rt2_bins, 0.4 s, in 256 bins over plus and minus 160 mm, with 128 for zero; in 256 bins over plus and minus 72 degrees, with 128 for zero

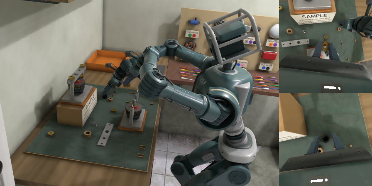R 665 -122 59, 56 7 -82, 13 -99 1, 44. L 488 45 225, 55 -12 -83, -22 -98 -1, 23. Base. Camera 134 1255 825, 20 -86 -46, -96 -27 8

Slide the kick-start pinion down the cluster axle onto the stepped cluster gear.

0 128 128 128 128 128 128 154 101 113 109 128 128 155 254 128 128 128
